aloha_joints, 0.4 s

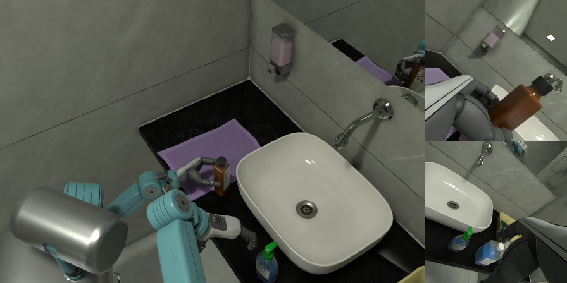R joints 143 8 -82 99 -90 98 -89, 467 38 316, 0 0 -100, 100 0 0, 96, tips 15 -12 123, 21 106 124, 4 106 125. L joints -3 10 31 136 38 -33 71, 505 375 133, 86 -50 -6, -51 -86 -7, 36, tips 14 -19 124, 22 -69 125, 4 -70 125. Torso joints 145. Base. Camera 408 -455 1235, 6 66 -75, 99 -14 -4
[-0.060, 0.173, 0.544, 2.382, 0.665, -0.573, 1.240, 0.37, 0.014, -0.019, 0.124, 0.022, -0.069, 0.125, 0.004, -0.070, 0.125, 2.490, 0.138, -1.425, 1.724, -1.569, 1.715, -1.556, 1.00, 0.015, -0.012, 0.123, 0.021, 0.106, 0.124, 0.004, 0.106, 0.125, 0.145, 0.000, 0.000, 0.000]

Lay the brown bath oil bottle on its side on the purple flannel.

[-0.063, 0.216, 0.551, 2.390, 0.672, -0.584, 1.254, 0.22, 0.020, -0.052, 0.114, 0.020, -0.049, 0.119, 0.004, -0.060, 0.122, 2.490, 0.139, -1.425, 1.724, -1.568, 1.715, -1.556, 1.00, 0.015, -0.012, 0.123, 0.021, 0.106, 0.124, 0.004, 0.106, 0.125, 0.145, 0.000, 0.000, 0.000]
